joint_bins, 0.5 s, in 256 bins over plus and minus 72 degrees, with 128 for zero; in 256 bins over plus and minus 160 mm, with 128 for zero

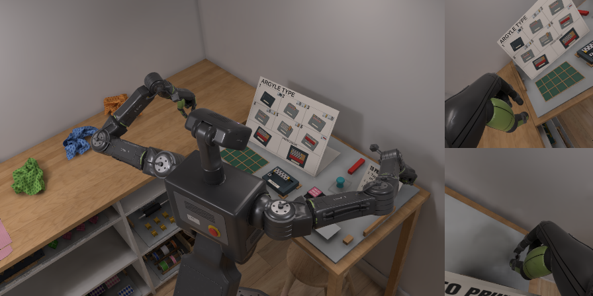R joints 85 42 -106 58 -109 50 -128, 644 -387 41, -10 3 -99, 91 -41 -11, 1, tips 15 34 124, 16 57 126, 7 44 67, -10 40 60, -21 41 54. L joints 132 98 -95 122 -82 87 -169, 342 395 316, 0 -1 -100, -96 26 -1, 5, tips 15 -32 124, 16 -62 126, 6 -43 74, -10 -40 66, -21 -39 60. Torso joints 456. Base. Camera -663 -673 1438, 55 50 -67, 59 -80 -11

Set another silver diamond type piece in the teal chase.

147 131 127 152 124 145 142 1 128 128 128 128 128 128 128 129 126 128 130 126 127 129 126 132 128 125 128 128 129 128 13 128 128 128 128 128 128 128 128 128 128 128 128 128 128 128 128 128 128 128
